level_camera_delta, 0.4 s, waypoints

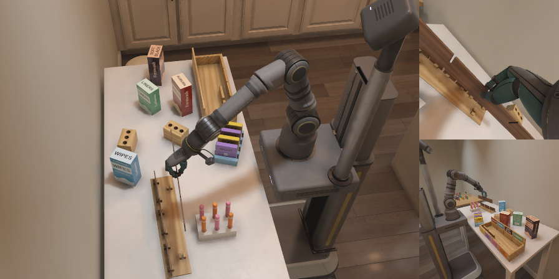R -101 1176 851, -1 100 0, -98 -1 -22, 0, tips 13 34 104, 18 44 105, 2 44 105. Base. Camera 1373, 0 76 65, 100 -1 0

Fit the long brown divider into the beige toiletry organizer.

R534464658501500501500t505530483i498480489m502489494 B500500500
